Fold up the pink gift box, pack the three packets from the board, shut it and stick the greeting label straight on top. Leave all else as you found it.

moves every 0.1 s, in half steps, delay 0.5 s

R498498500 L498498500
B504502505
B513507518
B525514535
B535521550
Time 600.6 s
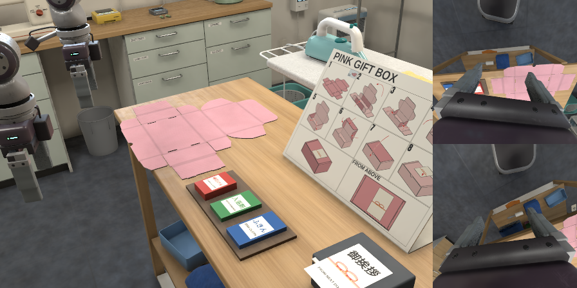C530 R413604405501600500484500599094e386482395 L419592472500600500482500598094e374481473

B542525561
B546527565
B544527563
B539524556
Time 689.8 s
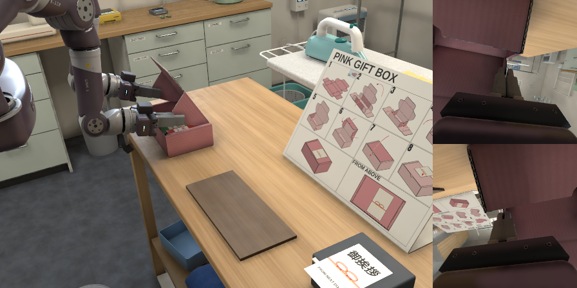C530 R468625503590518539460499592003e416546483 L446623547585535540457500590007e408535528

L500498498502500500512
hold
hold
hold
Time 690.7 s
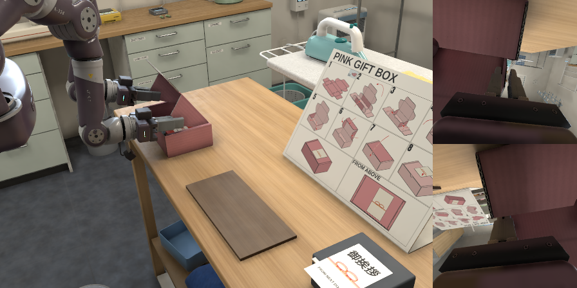C530 R467626502590514542458501591003e416549483 L445624547587531539460499591019e407539530

L482462522493572533500
L495456512493580539511
L502450504496580541500
L508446503498580540510
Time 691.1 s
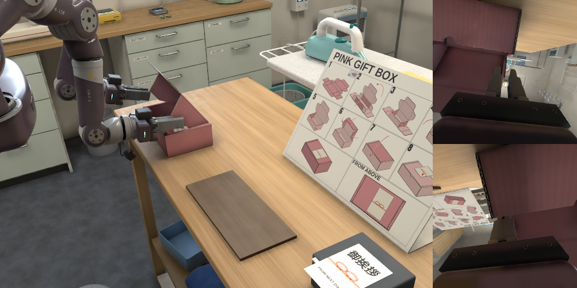C530 R468626502590514542458501591003e416549483 L435620544588535533466498594019e399532539

L512446505498578542500
L522446504496576541512
L538444499496576541500
L555448491497570538511
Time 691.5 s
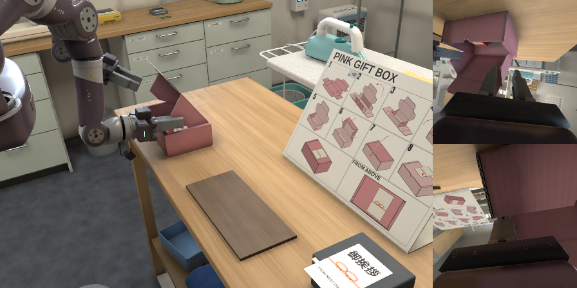C530 R467626503590514542458501591003e416549483 L432614547584553491510501600036e384514553

L571452482497562534500
L573466460496548526500
L566490432499528514500
L559508413500512504500
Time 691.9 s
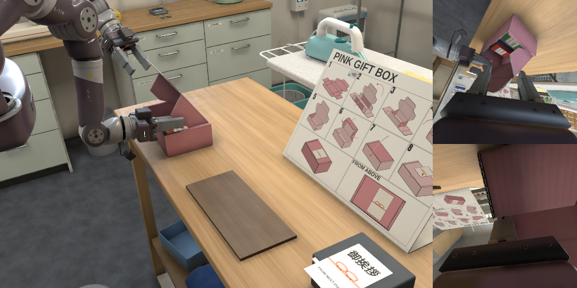C530 R467626502590514542458501591003e416549483 L437601548541573445566518573058e389502550

L552514407
L531520421
L496526452
L472532476
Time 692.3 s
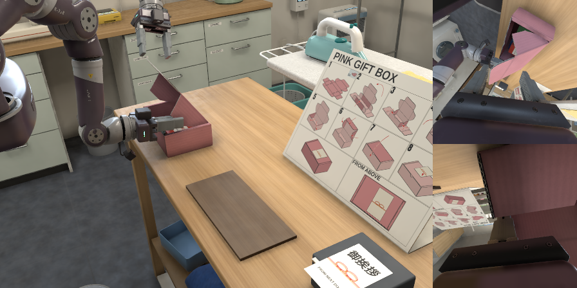C530 R467626503590514542458501591003e416549483 L451593542499576435583537541069e405515544

L469538485
L477544490502500496497
L490546495505500490500
L502538498512500477500
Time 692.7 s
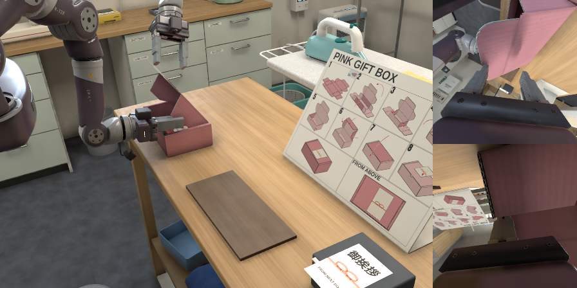C530 R467626502590514542458501591003e416549483 L460596527496576436584537539069e410517536

L508524499519500460500
L508516501522500452485
L508512503524500452500
L508510503524500454490
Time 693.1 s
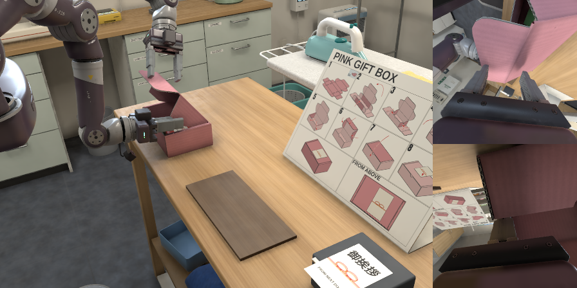C530 R467626502590514542458501591003e416549483 L455604523497576435585537539066e409516536

L510506505524500452483
L510504505522500452490
L510502505522500452490e488502499
L508500505519500464490e496506498
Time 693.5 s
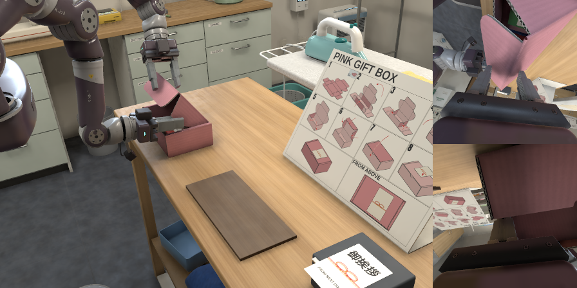C530 R467626502590514542457501591003e416549483 L456610523518581444590509542052e406510535

L504500504511500483490
L502498500504500496490
L500500498500500500490
L500500498498500500494
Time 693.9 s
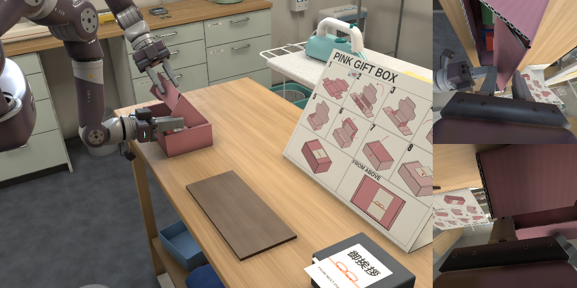C530 R467626502590514542458501591003e416549483 L459612524550576459585465540028e401506533

hold
hold
hold
hold
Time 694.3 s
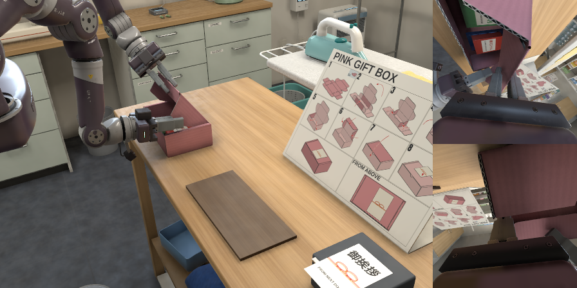C530 R467626502590514542457501590003e416549483 L460612525560572465580452536012e401506533

R500498498500500500500 L498498498500500500496
L498498498500500500509
hold
hold
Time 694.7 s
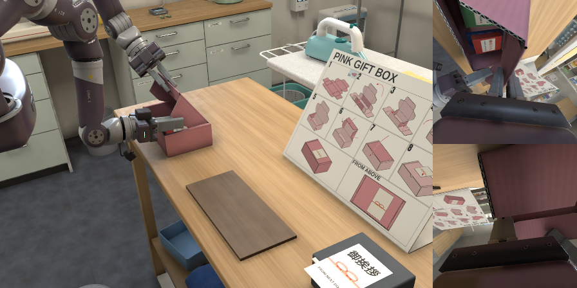C530 R467626502590514542457501590003e416549483 L460612525560572464580452537013e401506533

hold
R498498498500502500515
hold
hold
R500500498
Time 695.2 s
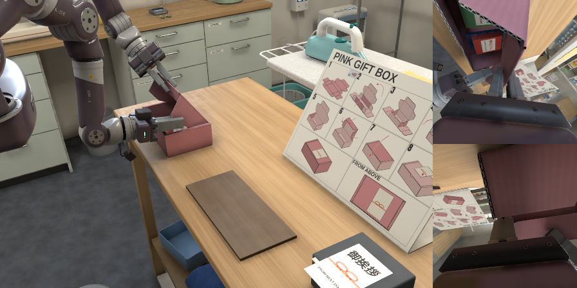C530 R467626503589514543457501590003e417549483 L459612525560572465580452536014e400506533

R489498491498500502500
R460494477495498512500
R447494467488494527500
R463496463480488542503
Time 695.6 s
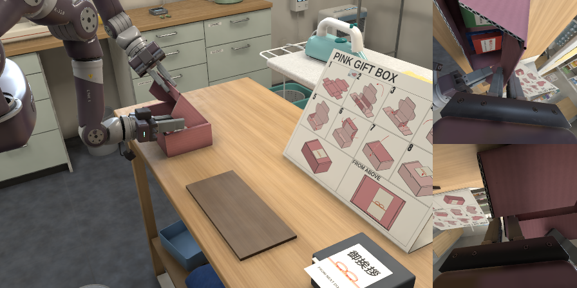C530 R467626503590514542457501590018e416549483 L459612525559572464580452537014e400506533

R489494447476484544506 L498502496502500498500
R517484414480486524500 L489512491503500494500
R537478392484488501500 L481522488503500490500
R548484385479488490500 L479526486505500488500
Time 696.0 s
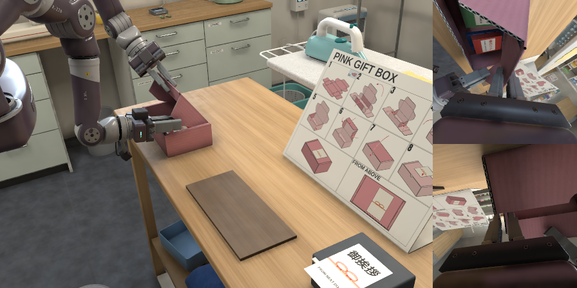C530 R464626500589518542457501590018e414546483 L460612525559572464580452537014e400506533

R552492383472486482503 L479524486505500490507
R552494385470486481500 L479524486505500492500
R552494385470486481500 L479524486503500492509
R552492385470486481500 L477522488503500494500
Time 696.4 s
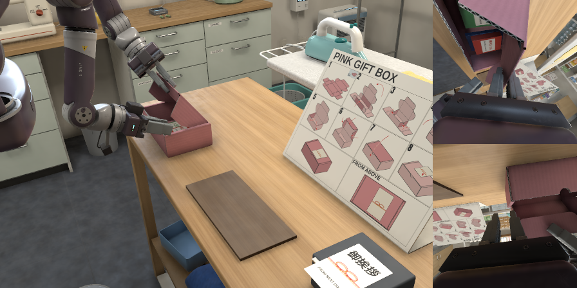C530 R460624489576546545448502585024e423529475 L459612525561571465579450536014e400507533

R552492385470486479500 L479520490503500494500
R552492385470486479500 L481518490501500494500
R552492385468486481504 L483516493500500500505
R552492385468486481500 L488512495495500510500
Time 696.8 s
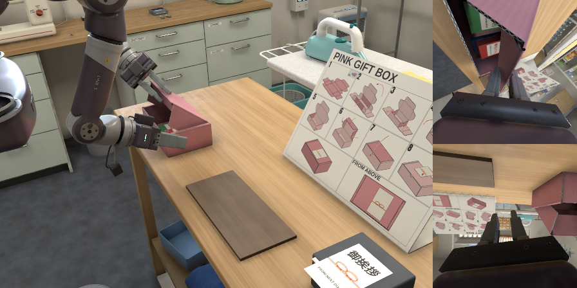C530 R471622464577547544441524577027e445529448 L454617523567567468574442534023e400511533

R554492387468488481500 L492506497490500521497
R554492387468488481500 L494504497488500525500
R552490387468488481500 L494506499488500527490
R552492387470488481500 L494508499488500527500
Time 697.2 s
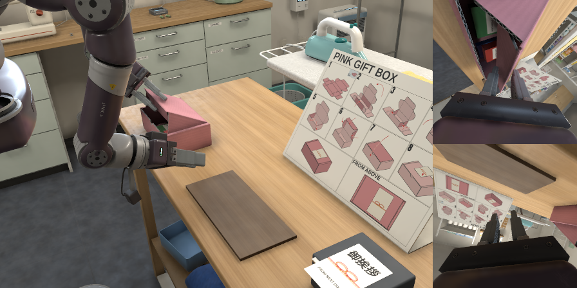C530 R483620439579544542439549563027e452527413 L451622521571564469570437533029e401516534

R552492387470486481503 L492512497487500531509
R553490389468488481500 L490516495485500533500
R554490387468488481504 L488518495485500533512
R554488387468488481500 L486516497488500529500
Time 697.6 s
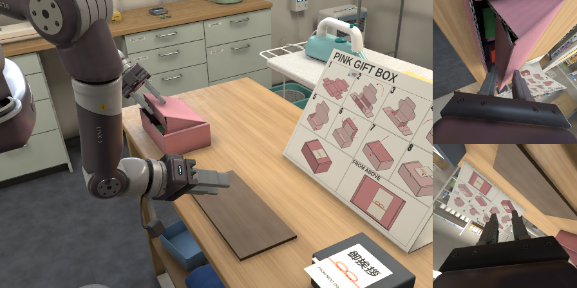C530 R497619411582541540444573539031e446526387 L449623520561571465579450537028e402514534

R551488389468488479500 L484518497492500523510
R551488389468488479500 L488518497493500515500
R542490408474490482500 L494516499495500508500
R522492452487496491500 L496510498
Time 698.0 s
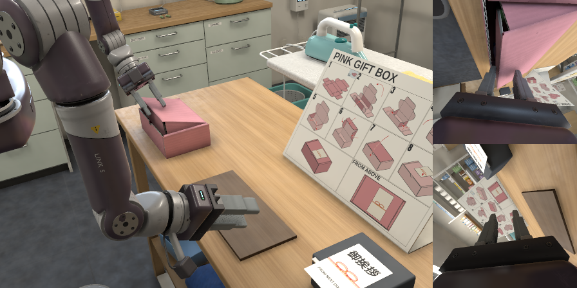C530 R508618387583538540453587515035e443530375 L447626519545578457587473541048e405514535

L498490502
R500496504 L503458508500500502500
L514438519503500506479
L531444535507500509500
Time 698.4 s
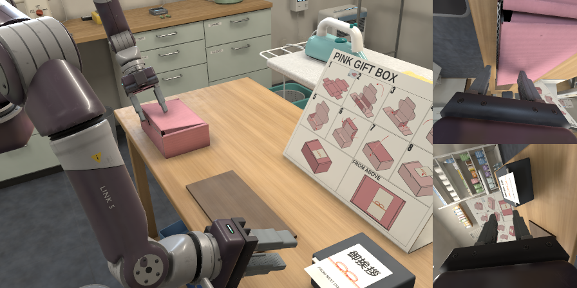C530 R520617362584535541467594489035e442540366 L445629518533581452590488542058e407517536

L545456550509500511478
L549462556509500511500
L549464556509500513482
L547462556509500513500
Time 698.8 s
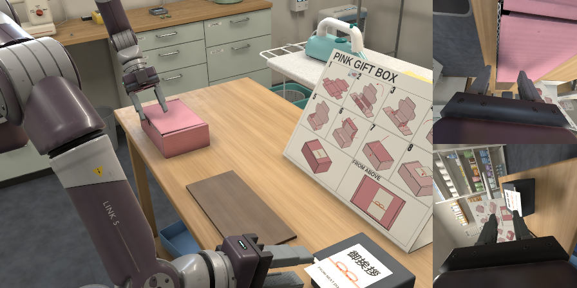C530 R522616359585534540469594486035e442541366 L446625519531582452590490542055e405511535

L538468549507498511500
L518482526505498506500
L505494508
hold
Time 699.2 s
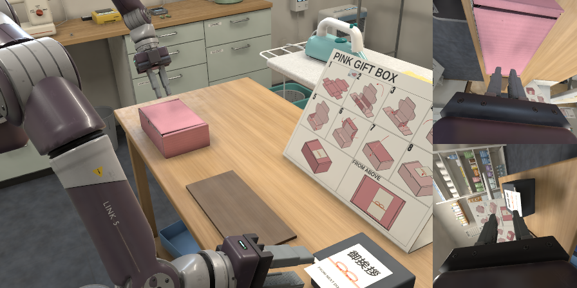C530 R522616359585534540469594486035e442541366 L456615530524587457591496541004e406509536

hold
hold
hold
hold
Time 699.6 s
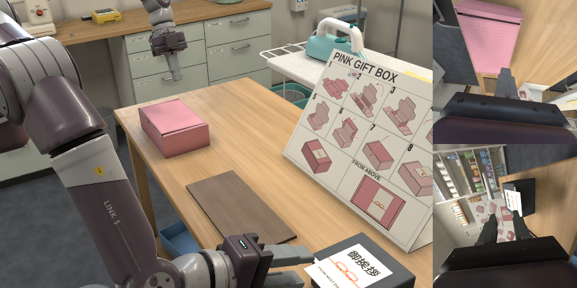C530 R522616359585534540469594486035e442541366 L462611538517590461591501542000e407511536

R498496502 L496500502
hold
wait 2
R502524504503500488497
R510548505508498477495
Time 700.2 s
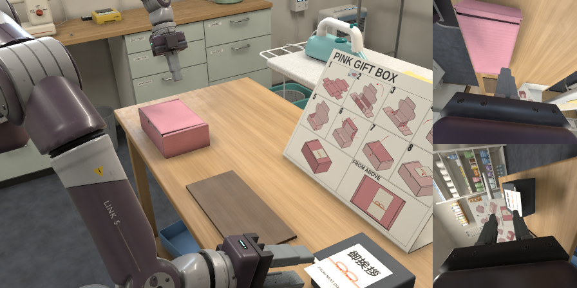C530 R522616359585534540469594486035e442541366 L463611538518590461591500542000e407511536

R517554507510498477500
R521544510508500479500
R523526516507502483500
R528512518505502488497
R532504517503502492500
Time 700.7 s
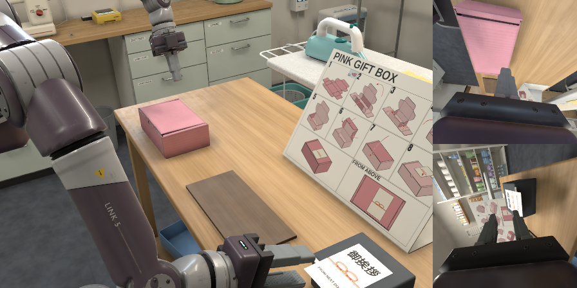C530 R522618359586531541472595487034e442545366 L462611538518590461591500542000e407511536

R529502515503502494473
R517500509
R506496503
R504496504500500498500
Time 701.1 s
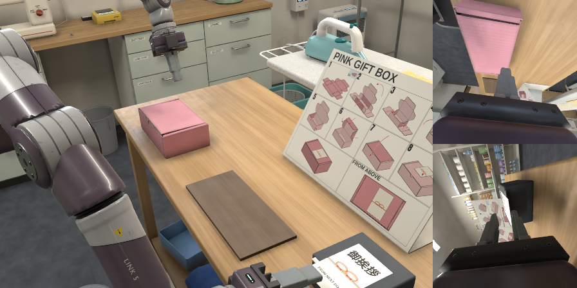C530 R528628362589515543487599493027e443568369 L462611538518591461591500542000e407511536

L498500502
hold
R496490498
R496464500
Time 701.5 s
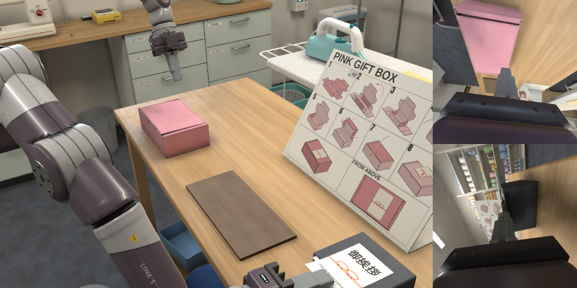C530 R533629364590511543490599495000e444573371 L462611538518590461591500542000e407511536

R493436507
R478434544
R461452584
R451470609
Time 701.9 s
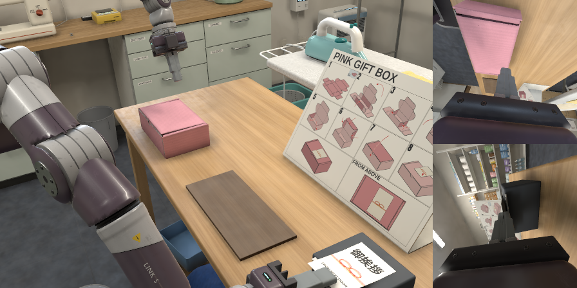C530 R533629365590510543491599495000e445573371 L462611538518590461591500542000e407511537

R446488617e516442541 Le502502498
R444496621
R446496621500496500500
R444496621
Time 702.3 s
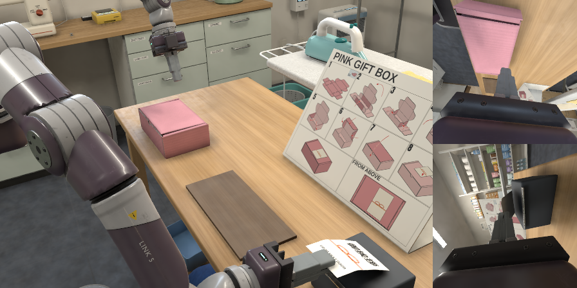C530 R530618371590510542491599495000e447553373 L462611538518591461591500542000e407512537

R444496621
R442496619
R442496618
R440498618
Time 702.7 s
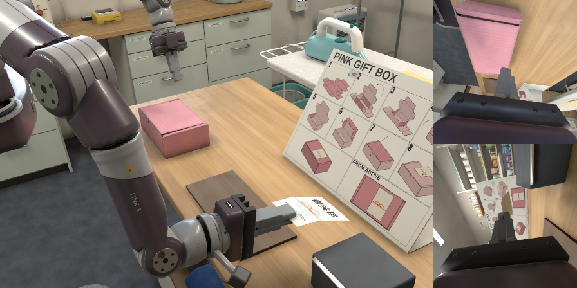C530 R520616395590510542491599495000e450542383 L462611538518590461591500542000e407512536

R440498618
R438498616
R436498614
R434500612
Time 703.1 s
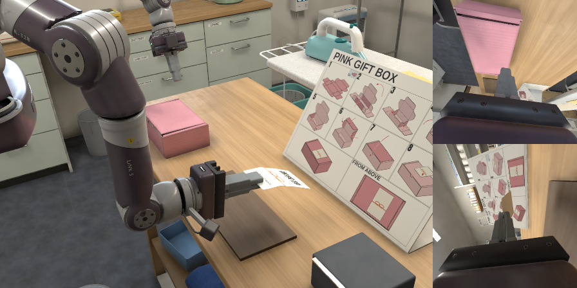C530 R510615417590511542491599495000e452540394 L462611538518590461591500542000e407511536

R432500612
R431500608
R429502607
R429502607
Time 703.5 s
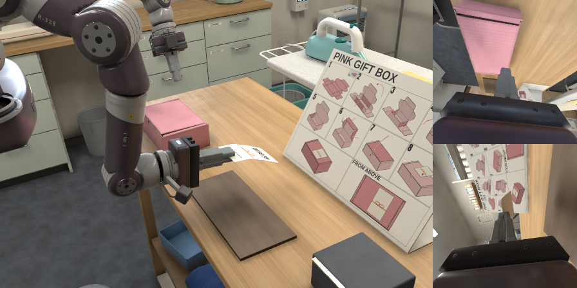C530 R498615442590511543491599495000e453540417 L462611538518590461591500542000e407511536

R429502607502500500500
R427502607
R427502605
R427504605
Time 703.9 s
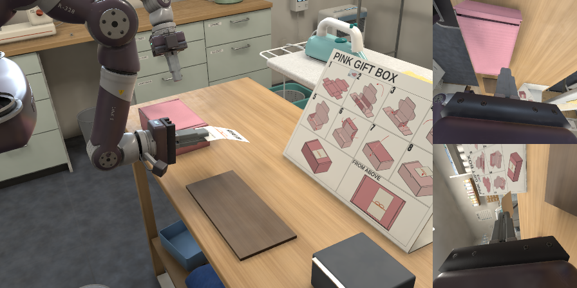C530 R483616466590511543491599494000e445542448 L462611538518590461591500542000e407511536

R427504605
R427502603
R432502596
R459502560
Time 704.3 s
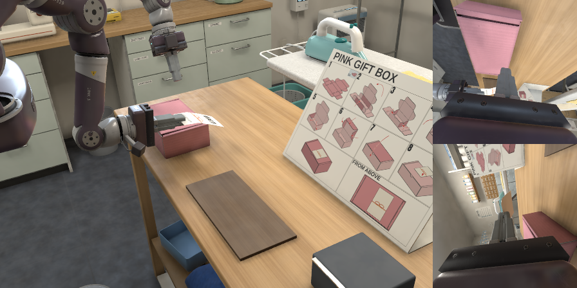C530 R466617492590510543491599495000e415542478 L462611539518590461591500542000e407511536

R486500519
hold
hold
hold
